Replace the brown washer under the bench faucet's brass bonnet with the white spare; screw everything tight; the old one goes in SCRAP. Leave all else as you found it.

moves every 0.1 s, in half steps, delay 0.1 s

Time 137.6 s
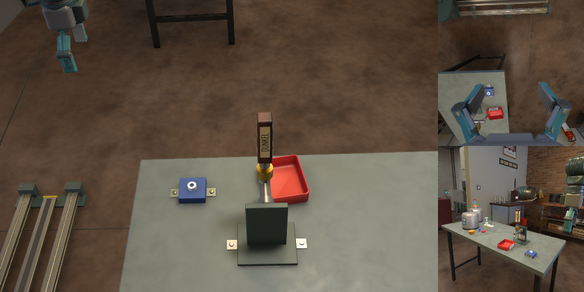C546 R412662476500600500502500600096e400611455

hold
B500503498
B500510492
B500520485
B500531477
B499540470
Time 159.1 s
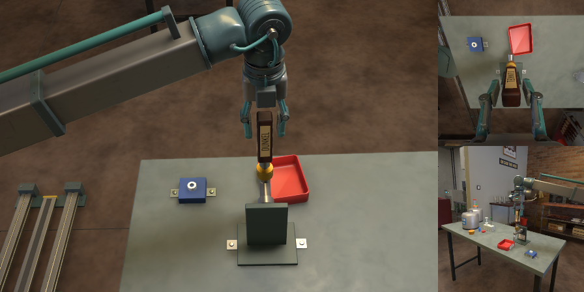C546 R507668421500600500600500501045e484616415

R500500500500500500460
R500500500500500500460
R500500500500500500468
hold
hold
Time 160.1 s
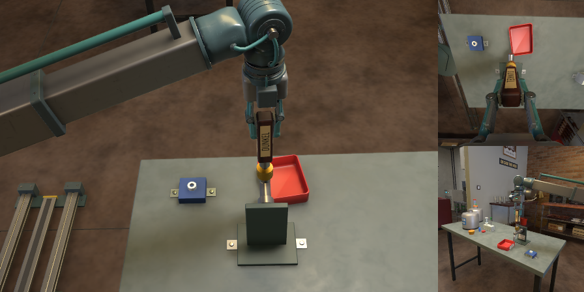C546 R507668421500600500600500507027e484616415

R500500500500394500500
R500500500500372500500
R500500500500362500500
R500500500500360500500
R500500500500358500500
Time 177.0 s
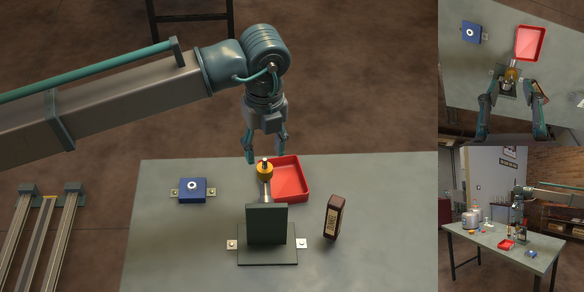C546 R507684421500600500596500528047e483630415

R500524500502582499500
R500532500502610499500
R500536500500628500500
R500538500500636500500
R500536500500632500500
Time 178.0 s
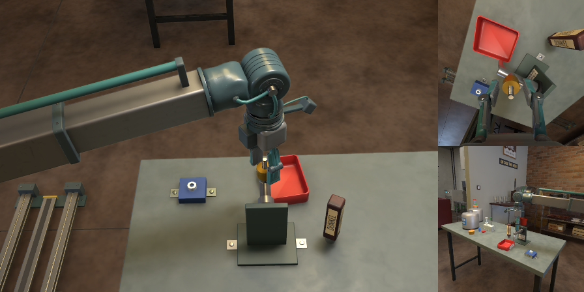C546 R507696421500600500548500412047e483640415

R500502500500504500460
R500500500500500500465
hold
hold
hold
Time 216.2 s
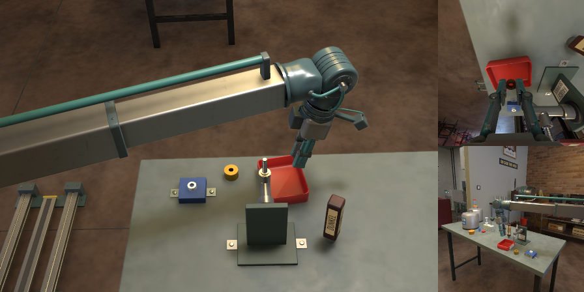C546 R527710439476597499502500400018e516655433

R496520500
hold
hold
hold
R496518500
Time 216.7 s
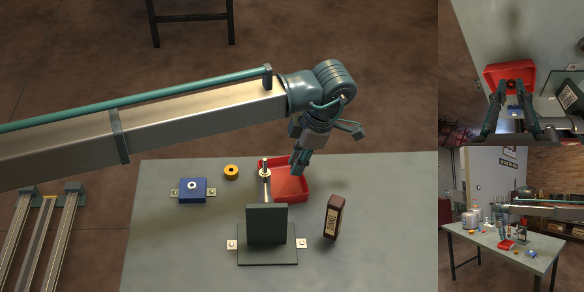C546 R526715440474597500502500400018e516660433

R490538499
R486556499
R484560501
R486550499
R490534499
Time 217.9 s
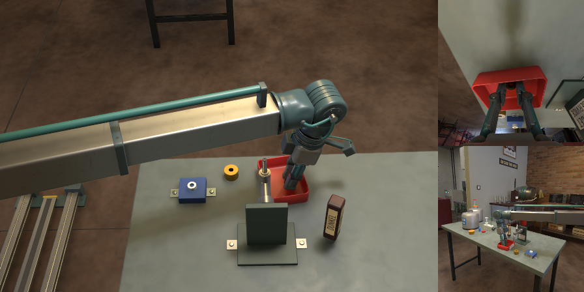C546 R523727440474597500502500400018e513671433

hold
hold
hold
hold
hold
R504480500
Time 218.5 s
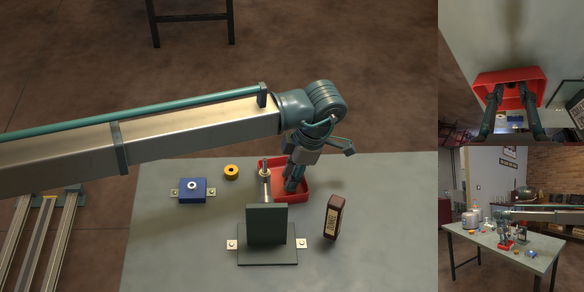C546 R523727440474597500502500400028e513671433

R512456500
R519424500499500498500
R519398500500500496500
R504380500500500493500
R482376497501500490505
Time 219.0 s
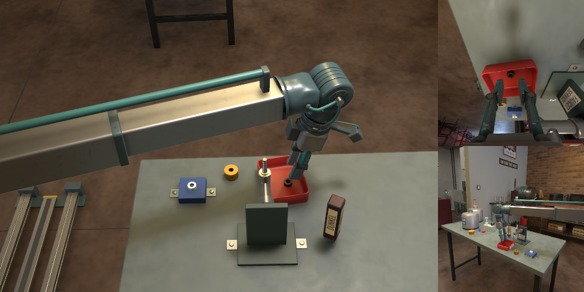C546 R525715440476597499502500400028e515661433

R449386496500500488500
R417404495500498488500
R388434494500498488500
R374460493500498488500
R365486494500500488500
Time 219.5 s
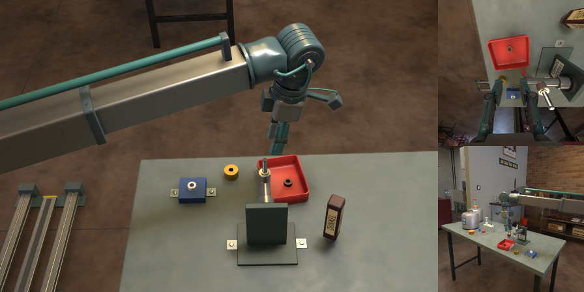C546 R512695439484599500503500400033e500641432

R365506494500500488500
R365526494500500488500
R368542492501500490500
R376560494501498490500
R386574495500498488500
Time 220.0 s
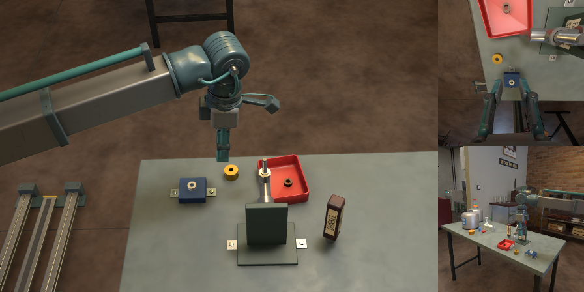C546 R484698437492600500503500400033e468642429

R410584494500500488500
R432588497501500490500
R460576499500500493500
R478560499
R491536501501500497500
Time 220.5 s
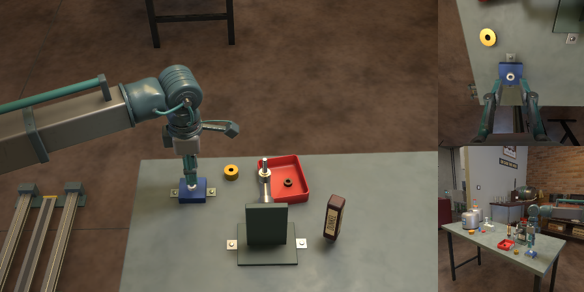C546 R468714436499600500504500400033e446656427

hold
hold
R500500500
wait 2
R500516500
R501532502
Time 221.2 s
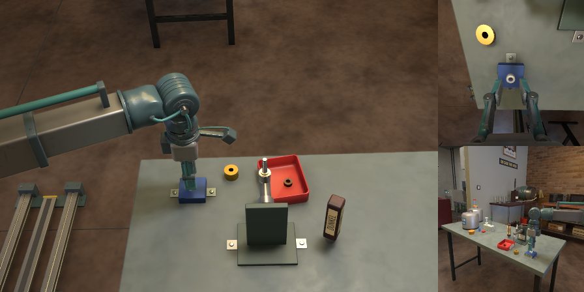C546 R468718436500600500504500400033e445660427

R501538502
R500532500
R500520500
hold
hold
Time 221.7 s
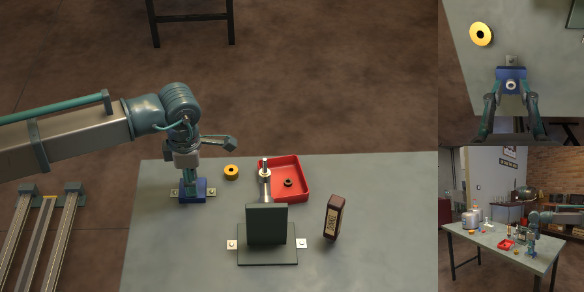C546 R468724437500600500504500400033e445665427

R500500500500498500466
hold
hold
hold
hold
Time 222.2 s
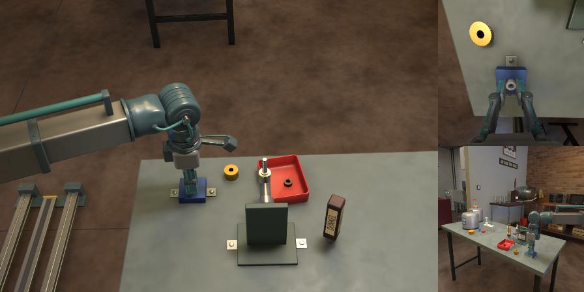C546 R468724437500600500504500400019e445665427

hold
hold
hold
R500480500
R502458499
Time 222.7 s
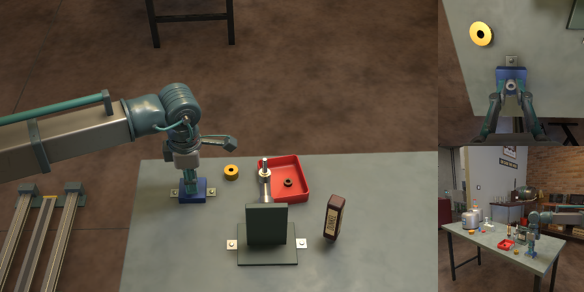C546 R468724437500600500504500400018e445665427

R511430495
R526412489
R547402481
R566398474
R582398469
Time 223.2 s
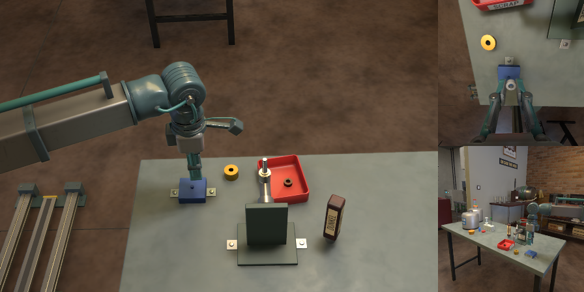C546 R473708435500600500504500400018e448654426

R588402464
R595406463
R598410461
R600418460
R598428461
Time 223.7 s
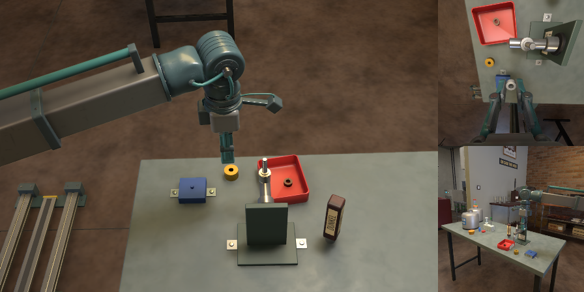C546 R491688427500600500504500400018e466636421

R588452464
R573474469
R549500480
R528518488
R511520495
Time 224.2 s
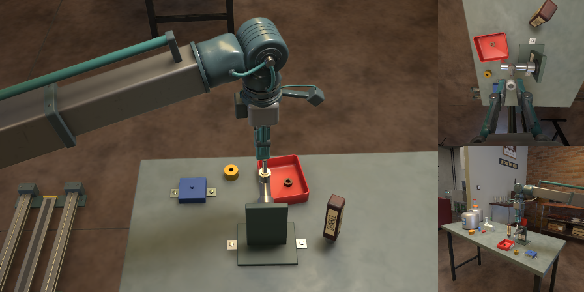C546 R507681421500600500504500400018e482628415

hold
R500504500
hold
hold
R501510502
R499520503
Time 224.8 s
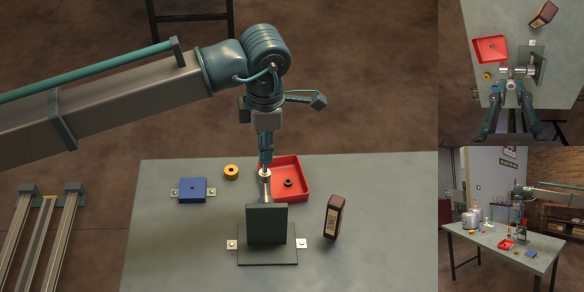C546 R508683421500600500504500400018e484630415

R499530503
R500536500
R500540500
R500542500
R500538500
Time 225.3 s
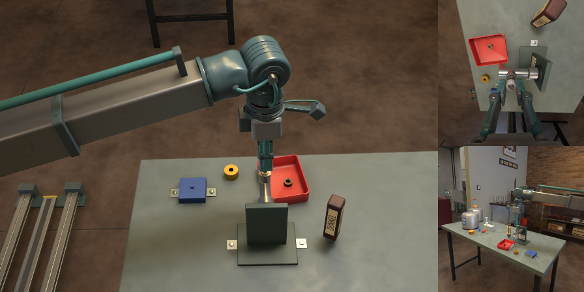C546 R508690421500600500504500400018e484635415

R500530500
R500520500
hold
hold
R500504500500500500515
R500502500
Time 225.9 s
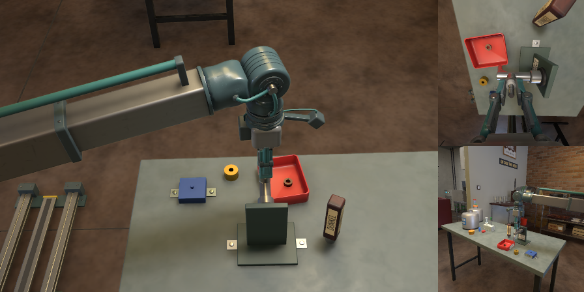C546 R508694421500600500504500400018e483640415

hold
hold
hold
hold
hold
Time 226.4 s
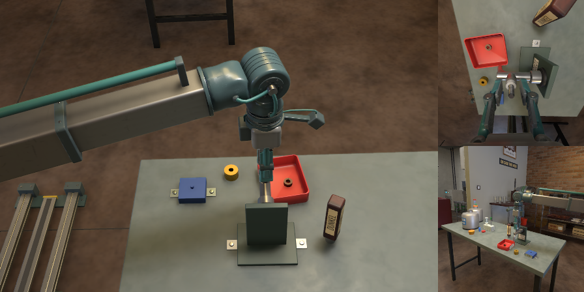C546 R508695421500600500504500400033e483640415

R500478500
R500454500
R498432501
R496424505
R486438523
R472464546500498500516
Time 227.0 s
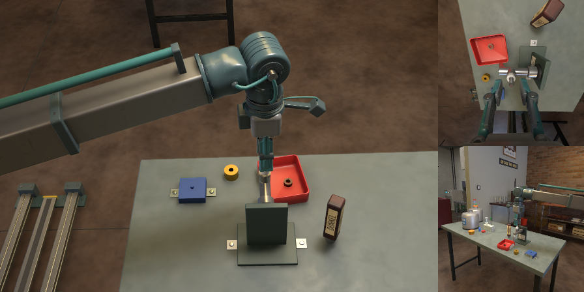C546 R507686421500600500504500400033e483632415

R454504570
R443540587
R441574590
R444594588
R451610577
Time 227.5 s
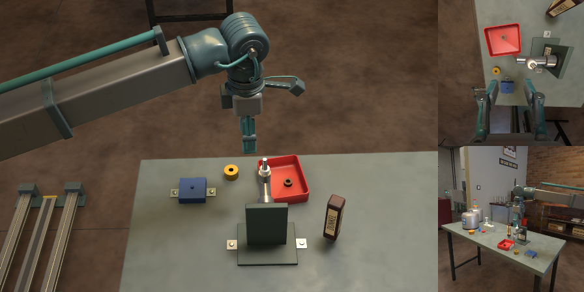C546 R499687435500600500505500400049e475633427

R458620566
R470622547
R479614531
R487592517
R494568509
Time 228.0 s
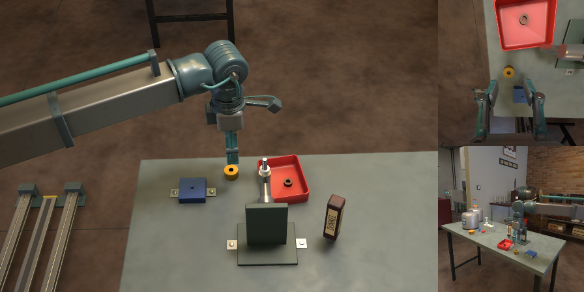C546 R491710447500600500505500400049e468654438

R498540504
hold
hold
hold
hold
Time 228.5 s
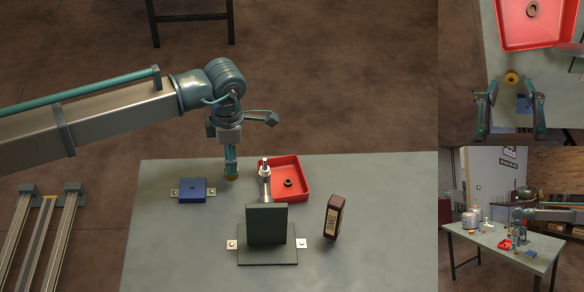C546 R490719448500600500505500400049e467661439

R502514499
R502530499
R502542499
R500546500
R500538500
R500528500
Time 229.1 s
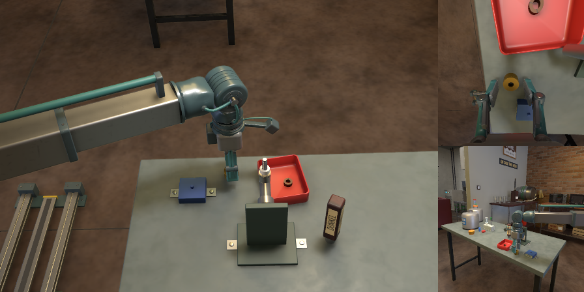C546 R490725448500600500505500400049e467667439

hold
hold
R500502500
R500500500500500500460
R500500500500500500460
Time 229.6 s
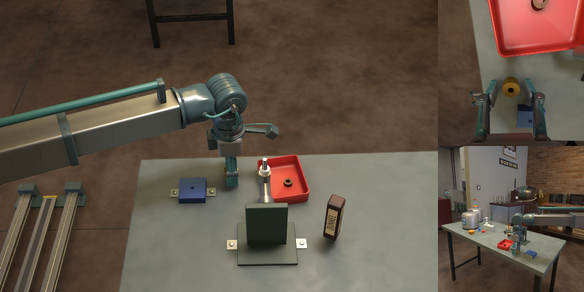C546 R490728448500600500505500400049e467670439

R500500500500500500460
R500500500500500500460
R500500500500500500462
hold
hold
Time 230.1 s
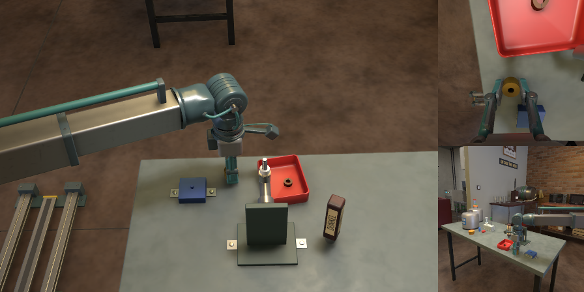C546 R490728448500600500505500400031e467670439

hold
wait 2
R500480500
R502456499
R502422496500502500500
R506396491
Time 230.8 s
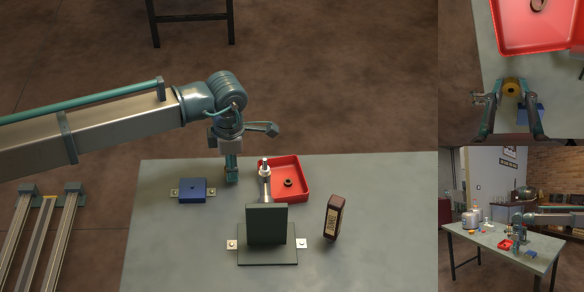C546 R490726448500600500505500400031e467667439

R511378484
R517372473498502501500
R524372462
R529376452500504500500
R537384442
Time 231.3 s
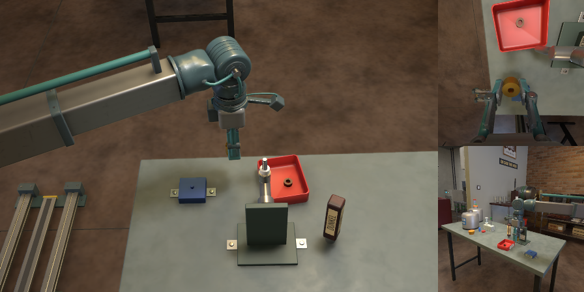C546 R493702444500600500504500400031e469647435

R543394432
R551408419500502500500
R555426414
R551458419498502501500
R543490432498502501500
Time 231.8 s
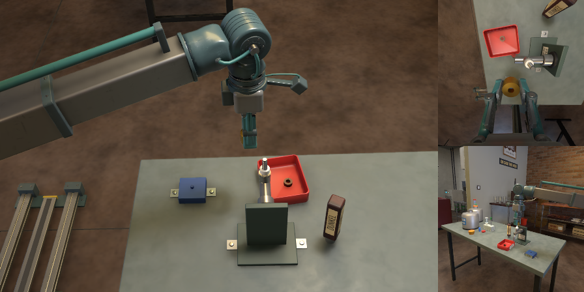C546 R502681430500600500502500400031e478628423

R528516454
R518528475500502500500
R508524490
hold
R500504500
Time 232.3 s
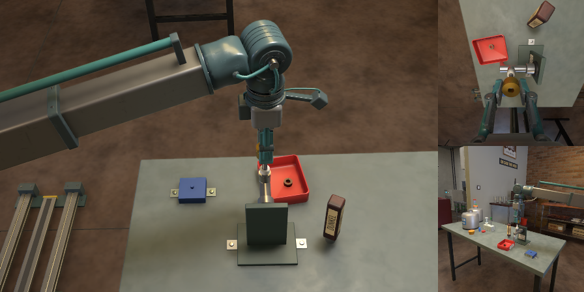C546 R508682421500600500501500400031e484629415

hold
hold
R498512501
R498522501
R498532501
R500536500
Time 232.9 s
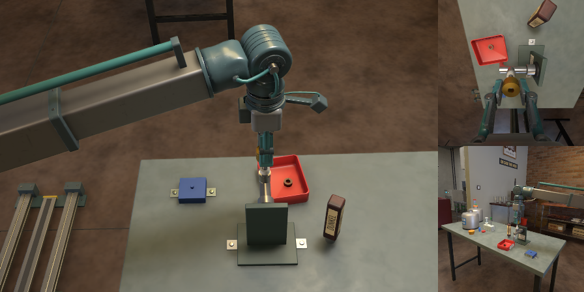C546 R508684421500600500501500400031e484631415

R500534500
R500530500
R500530500
R500530500
R500530500
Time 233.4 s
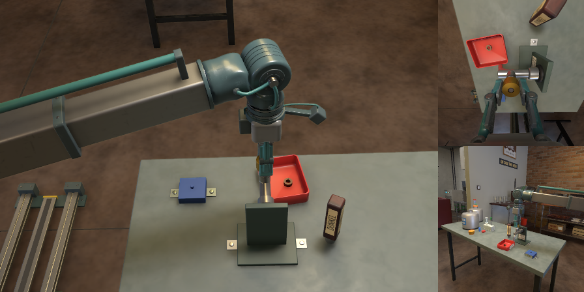C546 R508691421500600500501500400031e484637415

R500526500
hold
hold
hold
R500504500500520500500
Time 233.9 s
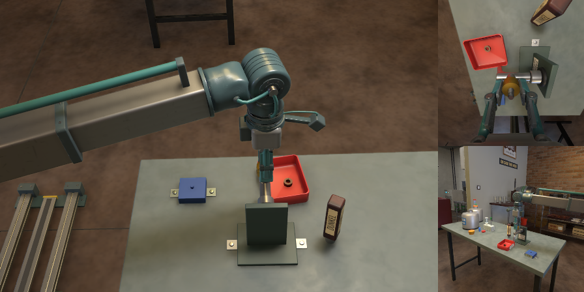C546 R508695421500600500501500400031e484640415

R500504500500542500500
R500504500500578500500
R499504498500608500500
R499504498500628500500
R499504498500636500500
